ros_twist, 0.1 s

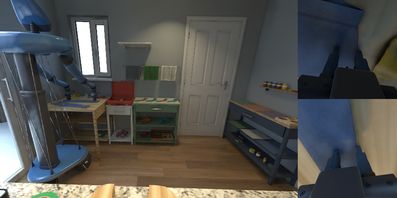R 642 -172 775, 0 0 -100, 100 -7 0, 35. L 653 249 775, 0 0 -100, 99 10 0, 35. Base. Camera -1150 -1087 1319, 96 4 -26, 5 -100 2

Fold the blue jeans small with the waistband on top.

right_twist: {linear: {x: -0.004, y: 0.001, z: 0.001}, angular: {x: 0.00, y: 0.00, z: 0.00}}
right_gripper: {position: 0.035}
left_twist: {linear: {x: -0.005, y: 0.001, z: 0.001}, angular: {x: 0.00, y: 0.00, z: 0.00}}
left_gripper: {position: 0.035}
cmd_vel: {linear: {x: 0.000, y: 0.000}, angular: {z: 0.00}}
